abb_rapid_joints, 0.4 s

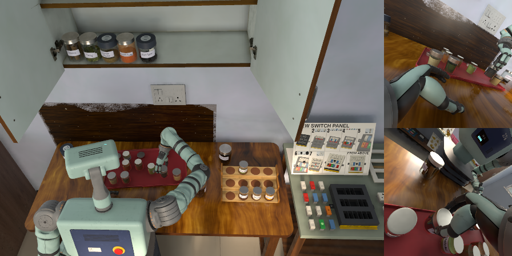R joints 70 44 -48 79 153 -132 -51, 496 -157 821, 0 0 -100, -86 52 0, 40, tips 13 11 104, 18 63 105, 3 64 106. L joints -21 11 -15 129 61 -34 35, 347 84 748, 24 -91 -34, -97 -26 0, 66, tips 13 0 105, 18 -79 106, 3 -78 105. Torso joints 165. Base. Camera -560 -409 2267, 68 5 -73, 4 -100 -4
T_ROB_R: MoveAbsJ [70.4,43.5,-47.5,78.6,152.7,-132.1,-51.3], vmax, fine, tool0;
T_ROB_R: g_MoveTo 40.4;
T_ROB_R: Set_thumb [13.2,10.6,104.4];
T_ROB_R: Set_index [18.1,63.5,105.3];
T_ROB_R: Set_middle [3.3,63.8,105.5];
T_ROB_L: MoveAbsJ [-20.7,11.1,-15.4,128.5,61.1,-34.3,34.6], vmax, fine, tool0;
T_ROB_L: g_MoveTo 65.8;
T_ROB_L: Set_thumb [12.6,-0.2,104.6];
T_ROB_L: Set_index [18.1,-79.0,105.7];
T_ROB_L: Set_middle [3.1,-78.2,105.0];
Set_torso [165.1];
Set_base [0.0,0.0,0.0];

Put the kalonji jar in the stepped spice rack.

T_ROB_R: MoveAbsJ [68.1,57.7,-37.2,93.0,148.0,-112.3,-28.7], vmax, fine, tool0;
T_ROB_R: g_MoveTo 25.4;
T_ROB_R: Set_thumb [13.8,23.6,102.6];
T_ROB_R: Set_index [17.6,55.4,104.1];
T_ROB_R: Set_middle [4.0,58.6,104.1];
T_ROB_L: MoveAbsJ [-20.7,11.1,-15.4,128.4,61.0,-34.3,34.6], vmax, fine, tool0;
T_ROB_L: g_MoveTo 66.2;
T_ROB_L: Set_index [18.0,-79.2,105.7];
T_ROB_L: Set_middle [3.1,-78.3,105.0];
Set_base [0.0,0.1,0.0];
